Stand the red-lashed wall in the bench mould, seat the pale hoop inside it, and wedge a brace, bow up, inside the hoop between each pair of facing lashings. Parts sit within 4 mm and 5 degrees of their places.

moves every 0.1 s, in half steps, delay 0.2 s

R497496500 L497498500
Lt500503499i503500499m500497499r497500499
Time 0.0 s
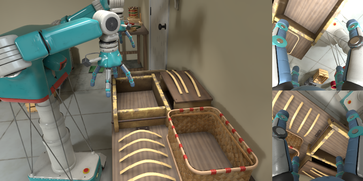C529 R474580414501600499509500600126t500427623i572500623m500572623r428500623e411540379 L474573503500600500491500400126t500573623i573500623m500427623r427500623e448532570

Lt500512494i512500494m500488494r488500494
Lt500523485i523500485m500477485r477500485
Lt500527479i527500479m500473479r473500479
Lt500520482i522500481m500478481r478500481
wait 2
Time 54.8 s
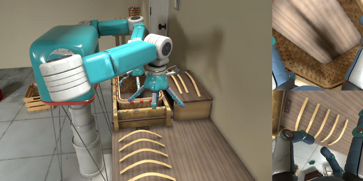C529 R512597403500600500477500403021t500483611i594500611m500517611r406500611e455547358 L496624486501600501401501490126t500586609i604500600m500413615r396500600e497560558

Lt500530469m500466443
Lm500466442
Lt500529469m500466442
Lt500529469m500466442
Lt500518491m500482484
Lt500515495i500500499m500485488r500500499
Lt500506502i498500503m500494496r502500503
L497502500t500492508i495500506m500504503r505500506
Lt500485509i494500506m500511506r506500506
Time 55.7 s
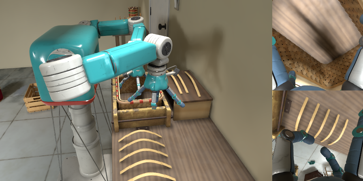C529 R512597403500600500477500403021t500483611i594500611m500517611r406500611e455547358 L496624486502600501401502490126t500589613i603500601m500415617r397500601e497560558

Lt500485508m500512506r505500505
hold
Li501500499r499500499
Li502500498
L498496499t500497500i502500498m500505501r499500499
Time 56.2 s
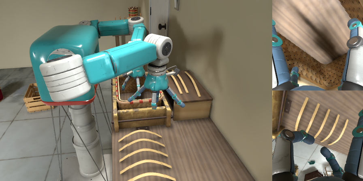C529 R512597403500600500477500403021t500483611i594500611m500517611r406500611e455547358 L495625486501600501401501490126t500573623i594500610m500426623r405500610e497561557

L498484499t500489500m500513501
L499470502t500488500
L503452512t500490500m500510500
L506438525t500493499m500510499
L512434547t500495499m500510499
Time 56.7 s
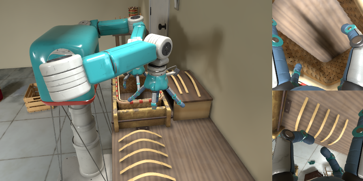C529 R512597402500600500477500403021t500483611i594500611m500517611r406500611e455547358 L496619487501600501401501490107t500560623i594500611m500440624r406500610e497558559

L521438568500498500500t500495500m500510500
L526448582500490500500t500494500m500512499
L527456588502482501500t500493500m500512496
L527462588502478501500t500492500m500512493
L527466590500476500500t500492500m500514489
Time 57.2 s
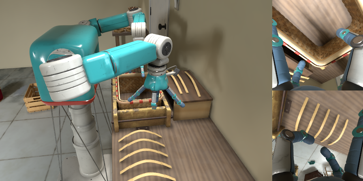C529 R512597403500600500477500403021t500483611i594500611m500517611r406500611e455547358 L502604505501600501402501483081t500551623i594500611m500456622r406500610e495550578

L527470593500474500500t500492498m500512491e473484582
L529472594500472500500t500492496m500511495e467482580
L529476594500470500500t500490492m500511498
L527480593500470503500t500488490m500511500
L529486594500470503500t500489493m500505500
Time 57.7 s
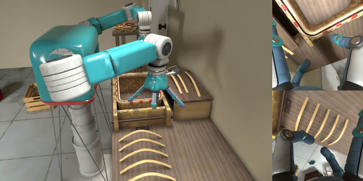C529 R512597402500600500477500403021t500483611i594500611m500517611r406500611e455547358 L510597531501600500409501458049t500537619i594500611m500474611r406500610e487546600

L529490594500472500500t500492496m500505500
L525496584500478500500t500494499
L520504570500484500500t500495499
L514510548501490498500t500495500
L507514528t500497499m500502499
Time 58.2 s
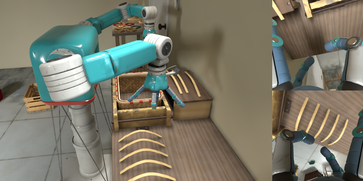C529 R512597403500600500477500403021t500483611i594500611m500517611r406500611e455547358 L517595554500600499421499439028t500524611i594500611m500482611r406500610e477547616

L502510511t500494497i501500499m500509495r500500499
L500502503t500498500i502500498m500501500r498500498
Lt500495498i501500499m500506496r499500499
Lt500499501i503500497m500496502
Lt500499501m500496502
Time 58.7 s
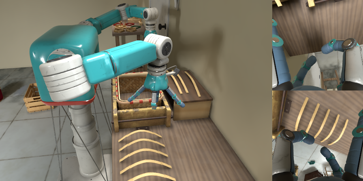C529 R512597403500600500477500403021t500483611i594500611m500517611r406500611e455547358 L518598558500600500422500437018t500518610i593500611m500487609r407500611e476548618

Lr497500497 B500500494
B500500483
B500500468
L497496498 B500499456
R497498498 L500498497 B500497446
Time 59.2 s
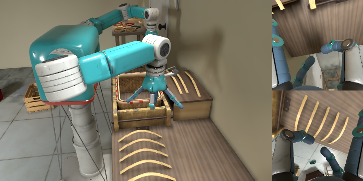C529 R507597399500600500473500404021t500483611i594500611m500517611r406500611e448547357 L521598554500600500419500441020t500517611i593500611m500483611r407500612e482548615

B500496438
R498498499 L500498497 B500495431
B500492429
R498498499 B500490428
B501487429
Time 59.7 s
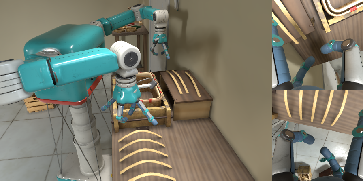C529 R481597381500600500451500413021t500483611i594500611m500517611r406500611e414547355 L531598528500600500408500462020t500517611i593500611m500483611r407500612e508548597

L500498500 B501485432
B502483440
B503480447
R501498498 B504479458
B503477476
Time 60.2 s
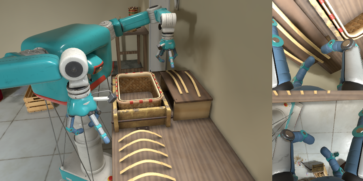C529 R448597369500600500429500429021t500483611i594500611m500517611r406500611e379547361 L536597498500600500401500488020t500517611i593500611m500483611r407500612e531548572

L500498503 B503476488
R499496504 L498496506500500500500
hold
L499498502
hold
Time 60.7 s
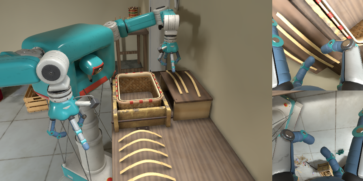C529 R445598368500600500427500432021t500483611i594500611m500517611r406500611e373547363 L537598493500600500400500491020t500517611i593500611m500483611r407500612e535548566

R499496502
hold
hold
hold
L499496512500498500500 B500500500
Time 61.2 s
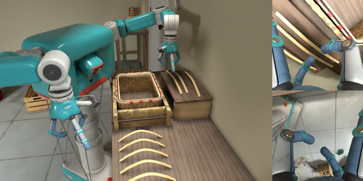C529 R446597368500600500427500431021t500483611i594500611m500517611r406500611e373547363 L537598494500600500400500491020t500517611i593500611m500483611r407500612e535548567

L496498522
L493518530500498500500
L497542530500496500500
L500546520
L498534509
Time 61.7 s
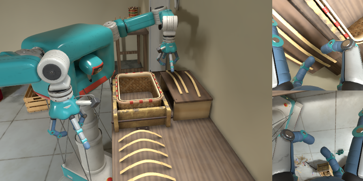C529 R446597368500600500427500431021t500483611i594500611m500517611r406500611e373547363 L536602500500600500401500489020t500517611i593500611m500483611r407500612e534550573

L499516502
R497498500
hold
hold
L509506502
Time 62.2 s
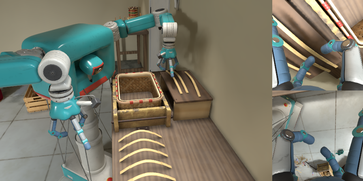C529 R446597368500600500427500431021t500483611i594500611m500517611r406500611e374547363 L537607501500600500401500488020t500517611i593500611m500483611r407500612e535553573

L524518501
L537530500
L543536500497500500500
L527536500
L512530501498502499500
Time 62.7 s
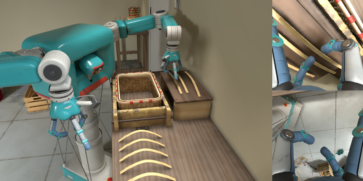C529 R446597368500600500427500431021t500483611i594500611m500517611r406500611e374547363 L544614500500600499401499488020t500517611i593500611m500483611r407500612e536556573

L502516501
hold
hold
L497500500500500497500
L499504502501500496500t500496500m500504500
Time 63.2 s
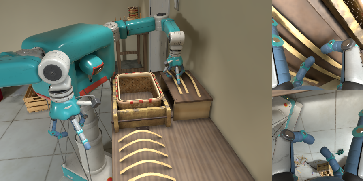C529 R446597368500600500427500431021t500483611i594500611m500517611r406500611e374547363 L546618500500600499401500489020t500517611i593500611m500483611r407500612e536559573

L498504503t500495500m500505500
L499502502t500495500m500505500
L499500502t500495500m500505500
Lt500496500m500505500
Lt500496500m500505500
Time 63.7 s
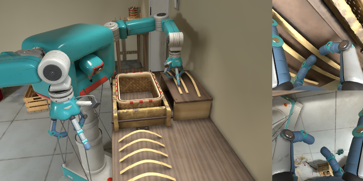C529 R446597368500600500427500431021t500483611i594500611m500517611r406500611e373547363 L546620501502600499401502489009t500511611i593500611m500489612r407500612e536559573

L499498502t500499499i503500498m500503498
Lt500497497i500500499m500505495r499500499
Li497500502r502500502
Lt500496497i495500504m500506496r503500503
Lt500496498i495500504m500506497r503500502
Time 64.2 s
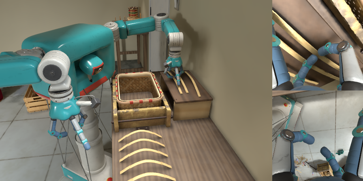C529 R446597368500600500427500431021t500483611i594500611m500517611r406500611e373547363 L546620501502600499401502489006t500510611i593500611m500490611r409500613e536559573

Li495500504r503500502
Li494500504
L499500502
Li495500503r499500499
hold
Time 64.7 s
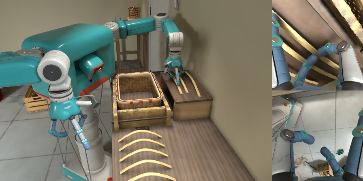C529 R446597368500600500427500431021t500483611i594500611m500517611r406500611e373547363 L546620501502600499401502489006t500509611i586500616m500490611r415500617e536559573

Li495500503
L500492500
L497478500
L484460495
R499496502 L460450490501498498500
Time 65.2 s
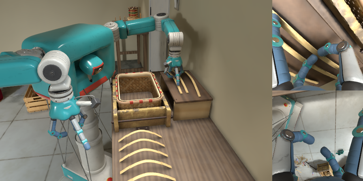C529 R446598368500600500427500431021t500483611i594500611m500517611r406500611e373547363 L546618501502600499401502489006t500509611i584500617m500490612r416500618e536558573

L433452482504498501500e500472480
L414460475503500502500e501474468
L400474473503500502500e503482460
L396486472503500502500e503486450
L404496475503500502500
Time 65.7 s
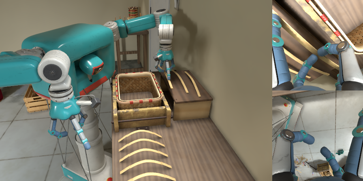C529 R446597368500600500427500431021t500483611i594500611m500517611r406500611e373547363 L527608495501600502401501488006t500509611i584500618m500490612r416500618e536552567

L416508479503500502500
L438518483503500502500
L463524490
L482520497
L493508500
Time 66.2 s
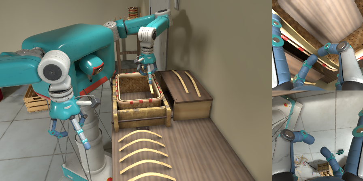C529 R446597368500600500427500431021t500483611i594500611m500517611r406500611e373547363 L508611490500600505401500488006t500509611i584500618m500490612r416500618e537552554

hold
hold
hold
L495506496500504490500
L490516493502506481500
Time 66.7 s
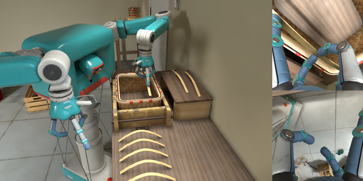C529 R446597368500600500427500431021t500483611i594500611m500517611r406500611e373547363 L507612490500600505401500488006t500509611i584500618m500490612r416500618e537553553

L492516491501504486500
L499512492
L501506488
L501502486
L500502487496500499500
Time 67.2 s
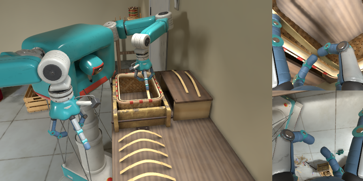C529 R446597368500600500427500431021t500483611i594500611m500517611r406500611e373547363 L506616487509599505401509491006t500509611i584500618m500490612r416500618e537554547

L499504494491500498500
L499506502490500500500
L499506502493500500500
L499504502
L498500503
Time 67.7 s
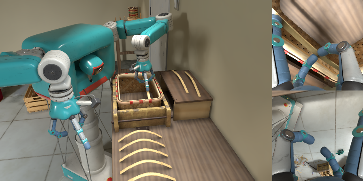C529 R446597368500600500427500431021t500483611i594500611m500517611r406500611e373547363 L506618486509600500401509491006t500509611i583500618m500490612r415500618e537555549

L499498502500500500500
hold
hold
L499498502t500498498m500505496r497500498
Lt500499500i499500500m500502499r499500500
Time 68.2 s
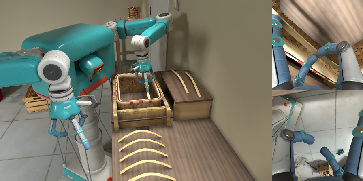C529 R446597368500600500427500431021t500483611i594500611m500517611r406500611e373547363 L506618486509600500401509491006t500509611i583500618m500490612r416500618e537556549

Lt500501500i500500501m500499500
Lt500502500m500498500r501500501
Lt500504500m500496500
Lt500505500i501500499m500495500
Lt500506500i508500494m500494500r495500496
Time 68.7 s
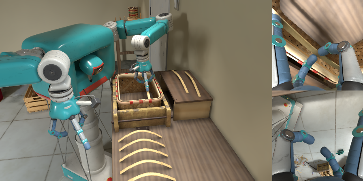C529 R446597368500600500427500431021t500483611i594500611m500517611r406500611e373547363 L506618486509600499401509491009t500511611i584500618m500488612r415500618e537556549

Li509500493r490500492
Li509500493r493500495
Li507500495
L499496502r492500494
L499484502
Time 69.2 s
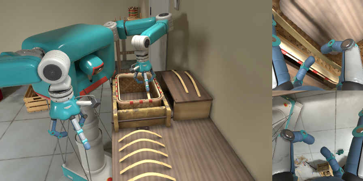C529 R446597368500600500427500431021t500483611i594500611m500517611r406500611e373547363 L506618486509600500401509491021t500517611i593500611m500483612r410500614e537556549

L502470501i501500499r497500497
L512456504i502500498r497500497
L526446509500500503500r497500497
L550450520501500506500r498500498
L573458530501500506500
